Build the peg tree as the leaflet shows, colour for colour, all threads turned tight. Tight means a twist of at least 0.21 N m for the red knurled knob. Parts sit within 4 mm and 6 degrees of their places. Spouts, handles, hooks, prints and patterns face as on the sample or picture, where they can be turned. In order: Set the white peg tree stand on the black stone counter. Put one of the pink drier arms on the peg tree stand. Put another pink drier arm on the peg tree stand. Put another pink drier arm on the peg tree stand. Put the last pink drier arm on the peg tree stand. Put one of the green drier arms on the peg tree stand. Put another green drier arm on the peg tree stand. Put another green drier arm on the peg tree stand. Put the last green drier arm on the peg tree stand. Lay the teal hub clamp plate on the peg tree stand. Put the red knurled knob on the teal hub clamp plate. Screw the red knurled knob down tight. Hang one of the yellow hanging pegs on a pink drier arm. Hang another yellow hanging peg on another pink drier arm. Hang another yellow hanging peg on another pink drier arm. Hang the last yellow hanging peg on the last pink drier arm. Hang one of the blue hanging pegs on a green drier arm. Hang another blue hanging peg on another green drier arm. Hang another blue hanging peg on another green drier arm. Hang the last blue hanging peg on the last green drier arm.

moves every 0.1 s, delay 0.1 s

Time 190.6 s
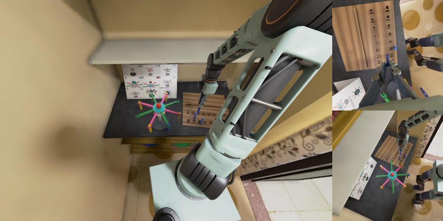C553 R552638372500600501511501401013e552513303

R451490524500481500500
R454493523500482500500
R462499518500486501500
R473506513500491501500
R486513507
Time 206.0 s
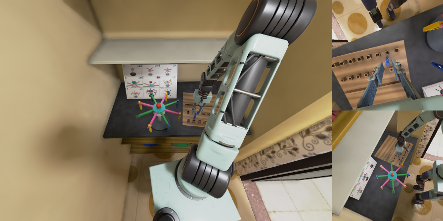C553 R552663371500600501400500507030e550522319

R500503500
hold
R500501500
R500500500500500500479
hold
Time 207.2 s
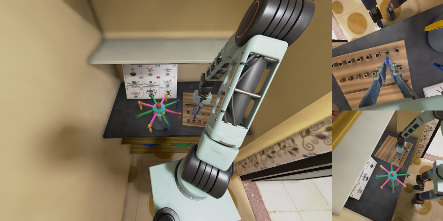C553 R552664371500600501400500507013e551523320

R500479500
R500467499
R500459500500502500500
R497452499499507500500
R491449498499512500500
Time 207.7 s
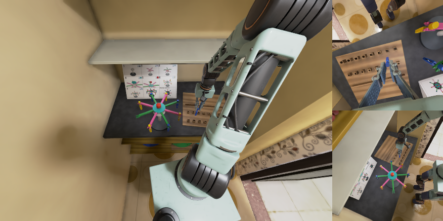C553 R552648371500600501400500509013e549516312

R478454496499517500500
R465462493499520500500
R454470490499521500500
R448476489500522500500
R445482488500522501500
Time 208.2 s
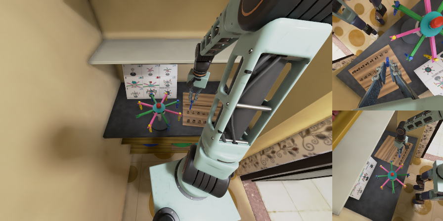C553 R535627367501600500409501542013e536507297

R443485488499523501500
R443489488499523501500
R441491488500523501500
R442493487500522500500
R442494488500522500500
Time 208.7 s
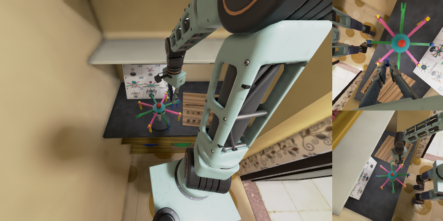C553 R504620360500600500435500576013e526504289

R442495489500519501500
R442496488500515502500e492503507
R441498487500509501500
R442500488
R442505488500501501500
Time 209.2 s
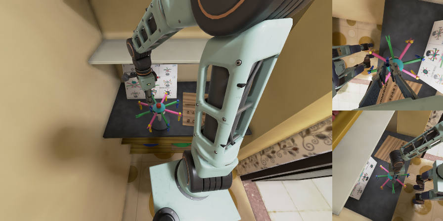C553 R472618352500600500457500590013e520505292

R445509489501500501500
R455516491
R466523493
R482531496
R494538499
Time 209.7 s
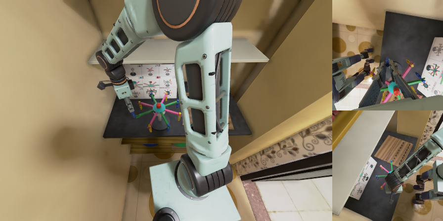C553 R448628347500600500457500590013e508511304

R500534500
R501524500
R501513500
hold
hold
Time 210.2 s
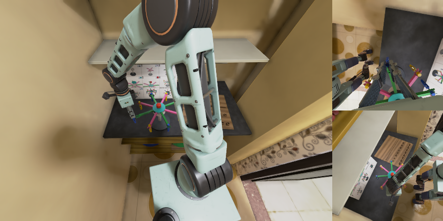C553 R447639347499600500457500590013e505515309

hold
hold
R504501501500502500500
R508502501500503500500
R510502503
R511502504500501500500
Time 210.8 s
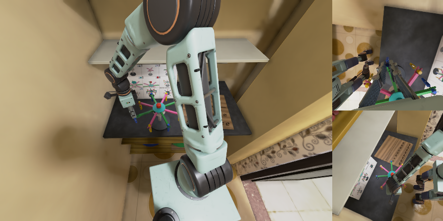C553 R450640347499600500460499591013e505514309

R511501505
R510501505
R507502503
R503504501e503502505
R501504500
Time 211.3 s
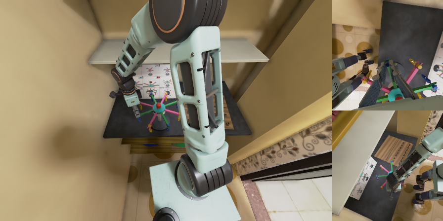C553 R454641350499600500460499592013e508514309

R500504500
hold
hold
hold
R500500500499500500512
hold
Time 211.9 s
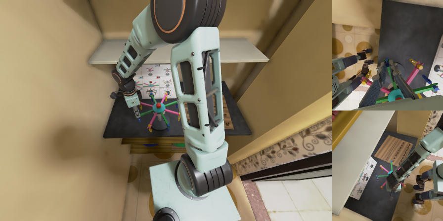C553 R454642350499600500460499592013e508515310

R500501500500500500500
hold
R500500500
hold
hold
R500492500
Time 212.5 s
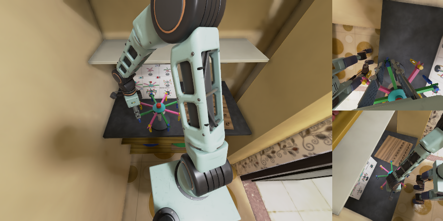C553 R454642350499600500460500592025e508515310

R500482500
R500471500
R501465499500500500540
R502465497500500500540
R505470494499500500540
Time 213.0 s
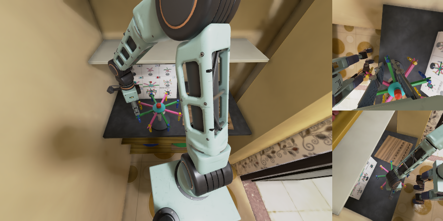C553 R455631350499600500460499592025e511511304

R508480490499500500540
R511489488
R509498489
R505502493
hold
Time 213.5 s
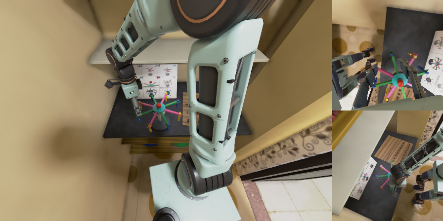C553 R459621345499600500460500592070e515506295

hold
hold
hold
hold
hold
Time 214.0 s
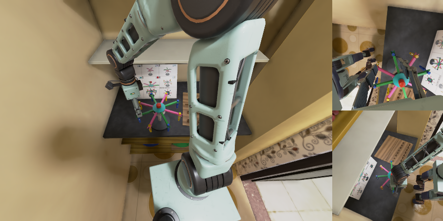C553 R459622344499600500460500592070e515506294

hold
hold
hold
hold
hold
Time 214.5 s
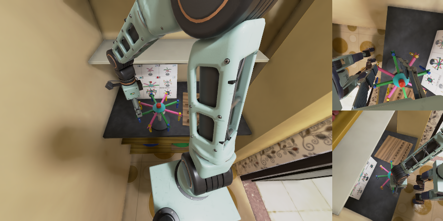C553 R459622344499600500460500592070e515506294

done
